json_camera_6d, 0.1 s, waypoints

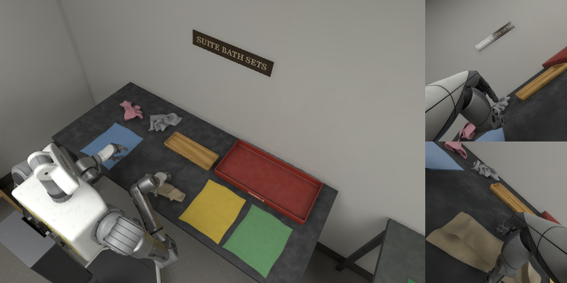R -301 255 1594, -6 63 77, 38 -70 60, 104, tips 9 -10 133, 24 110 136, 6 113 135, -11 113 131. L -512 68 1599, 40 10 91, -53 84 14, 18, tips 15 -27 134, 16 -75 135, 7 -47 80, -11 -44 71. Base. Camera 1433, 6 -64 -77
{"right": {"position": [-0.301, 0.255, 1.594], "rotation": [-0.922, -0.330, 0.202, 0.382, -0.699, 0.604], "gripper": 0.104, "thumb": [0.009, -0.010, 0.133], "index": [0.024, 0.110, 0.136], "middle": [0.006, 0.113, 0.135], "ring": [-0.011, 0.113, 0.131]}, "left": {"position": [-0.512, 0.068, 1.599], "rotation": [0.748, 0.537, -0.391, -0.528, 0.837, 0.140], "gripper": 0.018, "thumb": [0.015, -0.027, 0.134], "index": [0.016, -0.075, 0.135], "middle": [0.007, -0.047, 0.080], "ring": [-0.011, -0.044, 0.071]}, "base": [0.000, 0.000, 0.000]}

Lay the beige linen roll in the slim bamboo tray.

{"right": {"position": [-0.300, 0.261, 1.600], "rotation": [-0.925, -0.326, 0.197, 0.377, -0.705, 0.600], "gripper": 0.104, "thumb": [0.009, -0.010, 0.133], "index": [0.025, 0.112, 0.135], "middle": [0.006, 0.113, 0.135], "ring": [-0.011, 0.113, 0.132]}, "left": {"position": [-0.512, 0.067, 1.599], "rotation": [0.741, 0.546, -0.391, -0.535, 0.832, 0.148], "gripper": 0.018, "thumb": [0.015, -0.027, 0.134], "index": [0.016, -0.075, 0.135], "middle": [0.007, -0.047, 0.080], "ring": [-0.011, -0.044, 0.071]}, "base": [0.000, -0.001, 0.000]}
